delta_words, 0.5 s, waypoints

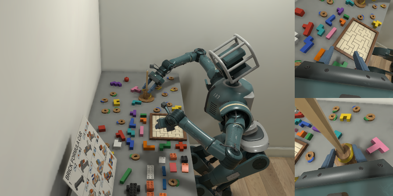R 30 1070 1955, -63 66 -41, -54 0 84, 53. L 116 1020 1475, -24 71 67, 94 0 33, 62. Base. Camera 1135, 2 50 87, 100 -3 0

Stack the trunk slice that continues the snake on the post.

R right 0 tipaway 0 open 16 L right 0
